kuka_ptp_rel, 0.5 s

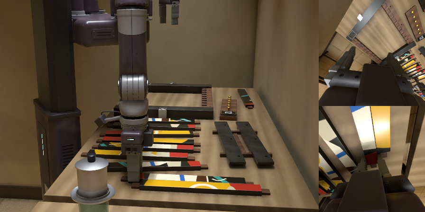R joints 115 64 31 80 2 5 -82, -88 -516 21, 0 0 -100, -57 -82 0, 34. L joints 3 17 18 107 0 39 -3, 420 206 342, 0 0 -100, 0 -100 0, 94. Torso joints 886. Base. Camera -483 -1375 456, 46 85 -26, 88 -48 0

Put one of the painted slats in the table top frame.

R: PTP_REL {A1 -0.40, A2 -1.43, A3 1.87, A4 1.87, A5 1.46, A6 -2.32, A7 -1.06}
R: GRIP(23.5)
L: PTP_REL {A1 0.06, A2 0.01, A3 0.00, A4 -0.01, A5 0.02, A6 -0.01, A7 -0.08}
